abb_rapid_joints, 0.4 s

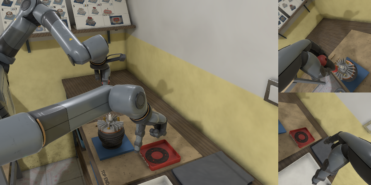R joints 108 114 -107 129 94 -46 16, 517 -340 283, 0 1 -100, 94 35 0, 71, tips 17 -13 122, 29 105 124, 6 43 74, -13 40 66. L joints 137 32 -104 102 119 -98 150, 487 -14 350, 0 0 -100, -33 -94 0, 25, tips 17 -27 123, 26 -69 124, 6 -68 124, -13 -42 57. Torso joints 719. Base. Camera 223 -862 738, 40 81 -43, 89 -45 -2
T_ROB_R: MoveAbsJ [108.2,113.6,-107.3,128.6,94.3,-46.5,15.8], vmax, fine, tool0;
T_ROB_R: g_MoveTo 70.6;
T_ROB_R: Set_thumb [16.5,-13.0,121.8];
T_ROB_R: Set_index [28.9,104.6,124.0];
T_ROB_R: Set_middle [5.6,43.4,74.4];
T_ROB_R: Set_ring [-13.1,40.1,66.3];
T_ROB_L: MoveAbsJ [136.6,32.0,-104.0,101.6,119.0,-98.0,150.1], vmax, fine, tool0;
T_ROB_L: g_MoveTo 25.3;
T_ROB_L: Set_thumb [16.7,-26.8,123.1];
T_ROB_L: Set_index [25.6,-69.4,124.4];
T_ROB_L: Set_middle [5.6,-67.9,124.2];
T_ROB_L: Set_ring [-13.5,-41.9,56.8];
Set_torso [719.1];
Set_base [0.0,0.0,0.0];

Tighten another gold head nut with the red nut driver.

T_ROB_R: MoveAbsJ [108.1,113.5,-107.4,128.5,94.3,-46.4,15.8], vmax, fine, tool0;
T_ROB_R: Set_thumb [16.6,-13.0,121.8];
T_ROB_R: Set_index [28.8,105.0,124.2];
T_ROB_R: Set_middle [5.6,43.5,74.5];
T_ROB_R: Set_ring [-13.3,40.1,66.0];
T_ROB_L: MoveAbsJ [135.9,44.9,-103.0,119.6,99.3,-83.1,125.6], vmax, fine, tool0;
T_ROB_L: g_MoveTo 8.7;
T_ROB_L: Set_thumb [21.7,-65.5,106.0];
T_ROB_L: Set_index [23.6,-47.3,117.4];
T_ROB_L: Set_middle [5.6,-49.4,116.1];
T_ROB_L: Set_ring [-13.4,-42.5,57.2];
